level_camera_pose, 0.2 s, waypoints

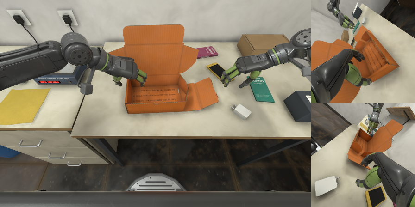R 315 415 386, -17 99 1, -98 -17 9, 53, tips 15 13 124, 24 79 125, 6 83 125, -10 40 66, -21 39 60. L -97 400 375, 1 94 33, -100 3 -6, 69, tips 15 -5 124, 24 -89 125, 6 -89 125, -10 -40 67, -21 -40 59. Base. Head 0 55. Camera 517, 0 82 57, 100 0 0
R579604346483599501402483509053t500500500i500500500m500500500r500500500l500500500 L476600344501594533400503494069t500500500i500500500m500500500r500500500l500500500 B500500500 E500500

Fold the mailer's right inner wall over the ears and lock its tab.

R579604347483599501402483509047t500504500i500495500m500496500l500501499 L489601345500600507401500489070t500501500m500499500l501500499 E499499
